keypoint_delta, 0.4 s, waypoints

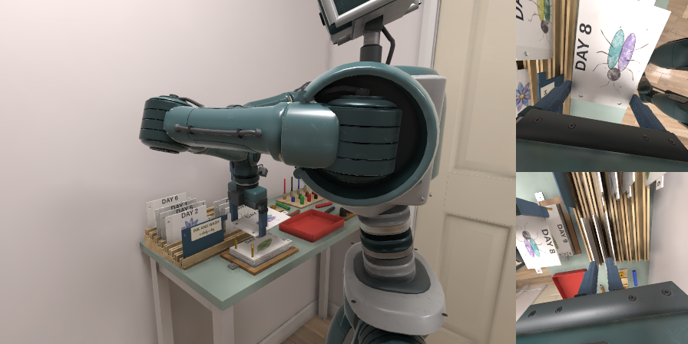R -73 252 1002, 0 100 1, -74 0 67, 17. L -32 341 810, 0 99 12, 70 9 -70, 104. Base. Camera 452, 0 23 97, 100 1 0

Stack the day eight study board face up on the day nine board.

R500517500 L497516498493499504504501490 B500500500
